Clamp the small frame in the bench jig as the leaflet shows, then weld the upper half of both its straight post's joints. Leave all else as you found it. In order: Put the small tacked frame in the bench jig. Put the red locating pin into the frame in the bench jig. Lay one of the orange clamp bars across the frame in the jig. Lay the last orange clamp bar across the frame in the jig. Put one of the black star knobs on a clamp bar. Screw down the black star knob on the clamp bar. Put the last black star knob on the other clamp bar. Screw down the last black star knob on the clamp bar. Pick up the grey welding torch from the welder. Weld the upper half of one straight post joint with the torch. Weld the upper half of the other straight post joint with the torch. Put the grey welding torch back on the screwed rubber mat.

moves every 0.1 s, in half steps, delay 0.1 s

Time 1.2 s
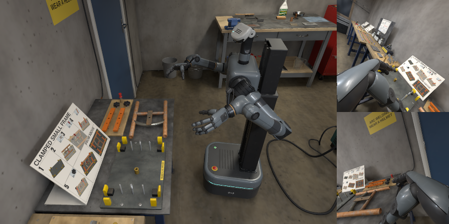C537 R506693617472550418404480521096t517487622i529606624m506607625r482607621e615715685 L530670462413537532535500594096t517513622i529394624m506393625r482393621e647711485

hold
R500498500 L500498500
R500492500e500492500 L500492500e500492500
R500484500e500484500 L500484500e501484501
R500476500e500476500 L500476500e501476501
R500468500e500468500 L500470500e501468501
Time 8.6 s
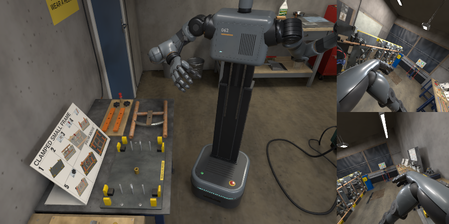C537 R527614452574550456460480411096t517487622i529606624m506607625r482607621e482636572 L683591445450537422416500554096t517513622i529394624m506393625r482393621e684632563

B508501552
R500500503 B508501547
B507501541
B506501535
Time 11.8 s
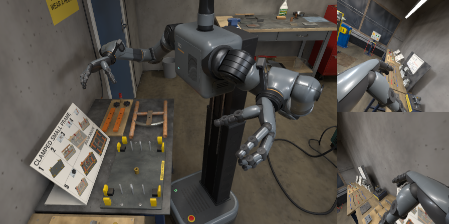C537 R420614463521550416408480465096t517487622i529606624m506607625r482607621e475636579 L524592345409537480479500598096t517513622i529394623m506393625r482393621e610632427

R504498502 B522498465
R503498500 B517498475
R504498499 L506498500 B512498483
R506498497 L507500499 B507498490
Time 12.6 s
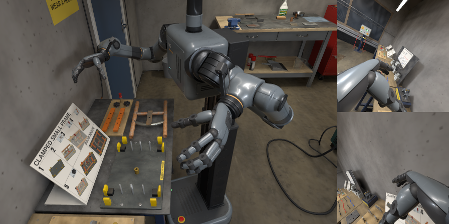C537 R411614471513550415406480474096t517487622i529606623m506607625r482607621e476636582 L504591345408537488487500599096t517513622i529394623m506393625r482393621e597632419

hold
hold
hold
R500500500
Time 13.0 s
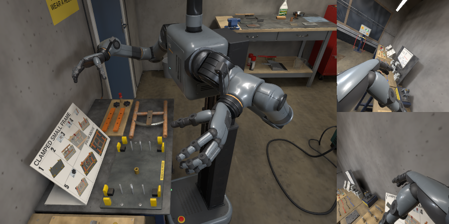C537 R411614471513550415405480474096t517487622i529606623m506607625r482607621e476636582 L503591345408537489488500599096t517513622i529394623m506393625r482393621e596632419

hold
hold
B500500500
R500500500499500499500
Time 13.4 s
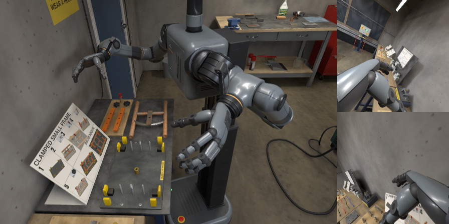C537 R411614472512550415405480474096t517487622i529606624m506607625r482607621e476636582 L503591345408537489488500599096t517513622i529394623m506393625r482393621e596632419

R501500499496502496500
R503502497493504490500e504496504
R504502499491504487500e505492509
R504502499487504482500e507494510
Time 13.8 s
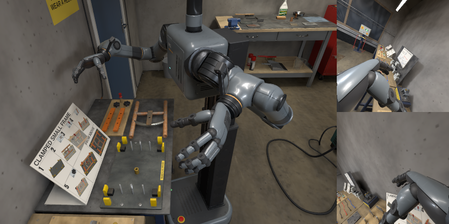C537 R411614471514545412404485477096t517487622i529606623m506607625r482607621e477635583 L503591345408537489488500599096t517513622i529394623m506393625r482393621e596632419

R506502497484506476500e508494509
R506502497483508472500e511492512
R507504499479510468500e512490513
R507506499475510463500e513490515
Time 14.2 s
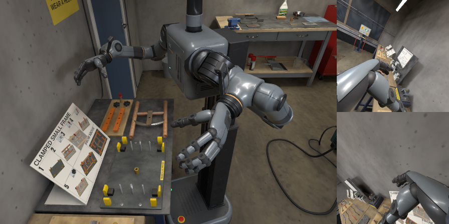C537 R413614470516530406401503484096t517487622i529606623m506607625r482607621e479634585 L503591345408537489488500599096t517513622i529394623m506393625r482393621e596632419

R507504499472512460500e515490514
R507506502471514456500e516486515
R507508505467514451500e517484517
R505510506465514448500e519484518
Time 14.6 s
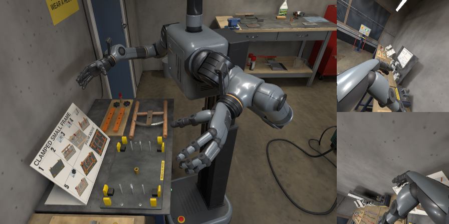C537 R414614470512502401406533490096t517487622i529606623m506607625r482607621e483631589 L503591345408537489488500599096t517513622i529394623m506393625r482393621e596632419

R505514509463514444500e517482517
R504516513461516438500e517478519
R503520516458518435500e519478518
R503524519457520434500e519476518
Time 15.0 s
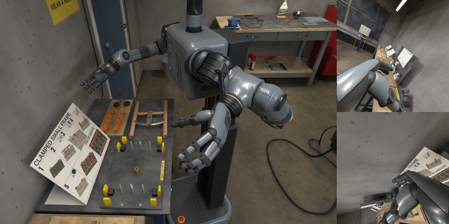C537 R414617473493471405428567485096t517487622i529606623m506607625r482607621e487626593 L503591345408537489488500599096t517513622i529394623m506393625r482393621e596632419

R502528523454520431500e519474518
R501532526453520429500e519474518
R501538531452522428500e517472517
R505544536449524425500e517470517
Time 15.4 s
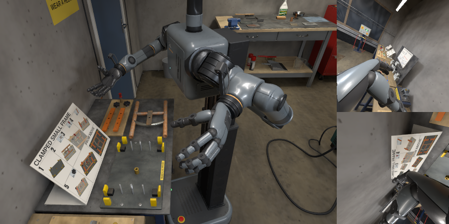C537 R413623479457452423467587464096t517487622i529606623m506607625r482607621e491621597 L503591345408537489488500599096t517513622i529394623m506393625r482393621e596632419

R508548539448526423500e516466518
R510552542445528423500e515464516
R513558545443530425500e515466514
R519560545443532425500e513468512
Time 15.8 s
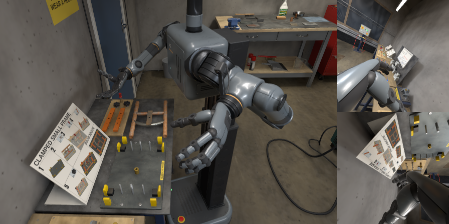C537 R414635490418463456504573432096t517487622i529606623m506607625r482607621e495613600 L503591345408537489488500599096t517513622i529394623m506393625r482393621e596632419

R524560545443534427500e511466512
R529560547443536430500e509466510
R531558547443538433500e508466509
R536556549443540436500e507464507
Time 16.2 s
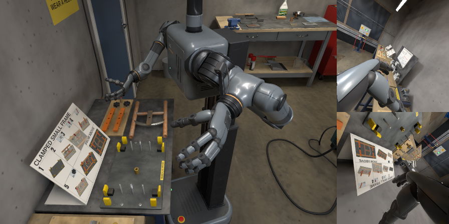C537 R420650501401501490510531405096t517487622i529606623m506607625r482607621e497606603 L503591345408537489488500599096t517513622i529394623m506393625r482393621e596632419

R540554548444542440500e507466507
R543550545444542446500e507468507
R543546545445544450500e505470506
R544542544447546453500e503474503
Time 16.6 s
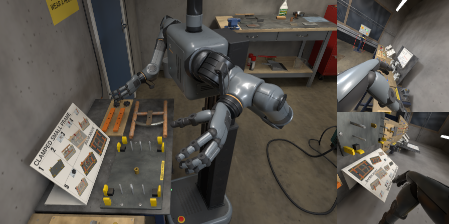C537 R429662512411544511482488402096t517487622i529606623m506607625r482607621e498598604 L503591345408537489488500599096t517513622i529394623m506393625r482393621e596632419

R544538544450546456500e503472503
R543532542453546462500e496472501
R542526541457546466500e496474501
R540522539459544472500e500478500
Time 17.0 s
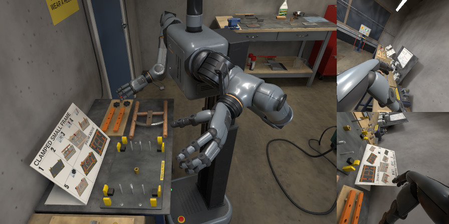C537 R440671521434573516444466424096t517487622i529606623m506607625r482607621e497591604 L503591345408537489488500599096t517513622i529394623m506393625r482393621e596632419

R539518538462542475500e500476500
R536514537466542480500e497480500
R532512536468540483500e499484499
R528510531471536486500e499486499
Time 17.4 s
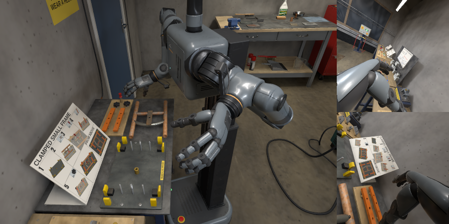C537 R449675529451587511419460457096t517487622i529606623m506607625r482607621e496586604 L503591345408537489488500599096t517513622i529394623m506393625r482393621e596632419

R525506528475534490500e499488501
R524504527479530492500e497488500
R520502525483526493500e496488498
R517502522485524495500
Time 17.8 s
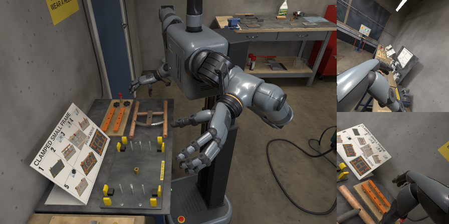C537 R454676535460591506409461484096t517487622i529606623m506607625r482607621e496583604 L503591345408537489488500599096t517513622i529394623m506393625r482393621e596632419

R515500519486520496500
R511498515490516498500
R508500509495510497500
R505500506496506498500
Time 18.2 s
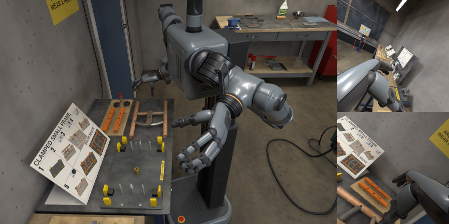C537 R457676538463593503407463498096t517487622i529606623m506607625r482607621e495582603 L503591345408537489488500599096t517513622i529394623m506393625r482393621e596632419

hold
R501500501500502500500
hold
hold
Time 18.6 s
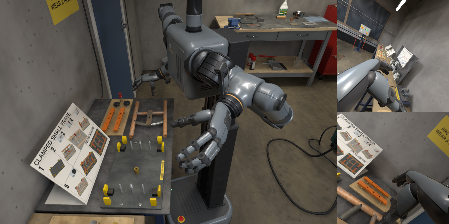C537 R457676539463593503407463500096t517487622i529606623m506607625r482607621e496582604 L503591345408537489488500599096t517513622i529394623m506393625r482393621e596632419

R504514499t500502501i500498501m500498500r500498500 L494500503504502502500t500498501i500502501m500502500r500502500
R508530500t500507502i499493501m500492500r501492500 L485500508507506505500t500493502i499507501m500508500r501508500
R515552502t500511501i499489501m500488500r501488500e548558505 L475502514514510509500i499508501m500501500r501506500e499502493
R521572500t500510501i499488500m500488500r501488500 L466504519519514512500t500487503i499507502m500506500r501506500e493500477
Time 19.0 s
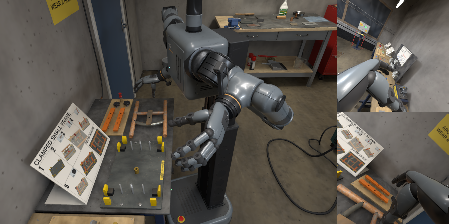C537 R459683539463593503407463500088t517494624i528598625m506599625r483599621e503589605 L500592347406534495492493599091t517507624i528401625m506398625r483399621e596632417

R524580497500498500500t500512500i499489500m500488500r501488500 L456502523523518514500t500497500i500501500m500502500r500502500e491506465
R524578497t500503500i500498500m500499500r501494500 L450504526526520514500t500497500i500503500m500505500r500505500e487508461
R519560497t500518500i499491500m500495500r500495500 L448504525526520514500t500500499i500501499m500505500
R511536501t500503500i500496500m500496500 L449504524527518516500t500496500i500501500m500502500
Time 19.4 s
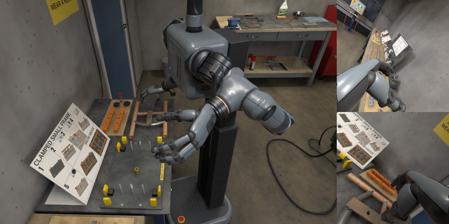C537 R464699538462593503407462500068t517506624i527589625m506591625r484588621e513605603 L490592353404523514508475596082t517502624i528405625m506402625r483404621e593634409

R506518500t500502500 L450504526527518516500t500478501i499511501m500507500
Ri500501500 L450504528526520517500t500498500i500502500m500502500
Rm500499500 L449506527526520517500t500488500i500508500m500506500
L449506527526520514500t500512498i501494499m500498500
